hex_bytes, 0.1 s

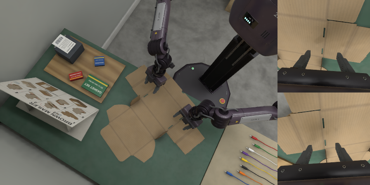R 102 1109 384, -21 93 -29, 59 -12 -80, 64. L 255 1109 190, -34 93 -12, 60 12 -79, 73. Base. Camera 1974, 3 95 30, 100 -3 0

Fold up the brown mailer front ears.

90C7AA7E981A8027F83B29128587E37ED80B8053B3800800800
